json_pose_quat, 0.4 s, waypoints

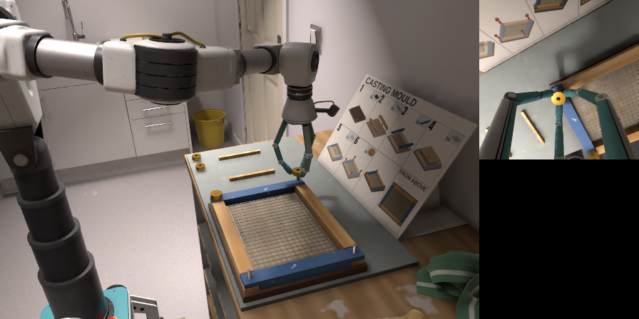R 678 -210 940, 0 0 -100, -84 -54 0, 23, tips 0 -19 198, 14 8 199, -16 10 199. Base. Camera 315 -1049 1459, 21 86 -47, 96 -27 -6
{"arm": {"position": [0.678, -0.210, 0.940], "rotation": [0.000, -0.878, 0.478, 0.002], "gripper": 0.023, "thumb": [0.000, -0.019, 0.198], "index": [0.014, 0.008, 0.199], "middle": [-0.016, 0.010, 0.199]}, "base": [0.000, 0.000, 0.000]}

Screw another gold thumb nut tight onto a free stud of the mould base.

{"arm": {"position": [0.678, -0.211, 0.925], "rotation": [0.000, -0.878, 0.479, 0.001], "gripper": 0.008, "thumb": [0.000, -0.007, 0.195], "index": [-0.002, -0.003, 0.192], "middle": [0.001, 0.000, 0.193]}}
